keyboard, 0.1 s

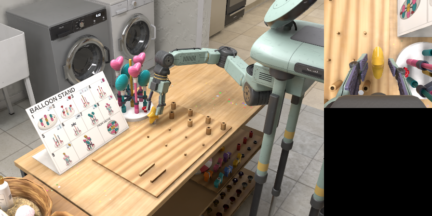R -44 975 1509, -21 94 -27, -79 1 62, 54. Base. Camera 1068, 0 54 84, 100 1 0

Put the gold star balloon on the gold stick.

> f7
